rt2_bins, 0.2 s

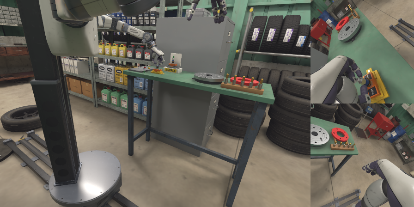R 555 -285 1213, 0 0 -100, 100 0 0, 96, tips 15 -12 123, 21 106 124, 4 106 125, -13 107 122, -28 104 102. L 539 328 944, 0 1 -100, -76 65 1, 11, tips 18 -28 106, 18 -65 108, 6 -43 74, -10 -41 65, -21 -39 60. Base. Camera 230 -903 1129, 22 90 -38, 97 -22 5

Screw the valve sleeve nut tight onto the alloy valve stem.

0 128 128 128 128 128 128 0 128 128 128 128 128 128 128 128 128 128 128 128 128 128 128 128 128 128 128 128 175 225 128 128 128 128 128 128 128 128 128 128 128 128 128 128 128 128 128 128
